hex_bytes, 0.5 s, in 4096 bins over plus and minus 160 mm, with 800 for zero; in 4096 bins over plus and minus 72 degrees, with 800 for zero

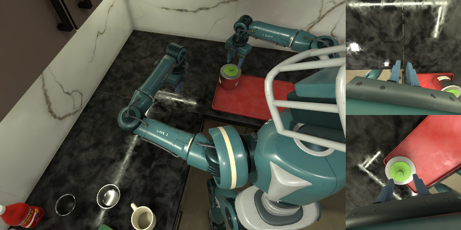R 252 761 780, 0 100 0, 71 0 -71, 50. L -24 752 627, 1 100 1, 52 -1 85, 17. Base. Camera 927, -6 84 54, 100 7 0

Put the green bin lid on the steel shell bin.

6DACB95788048038008AF800800800800800800D90800800800
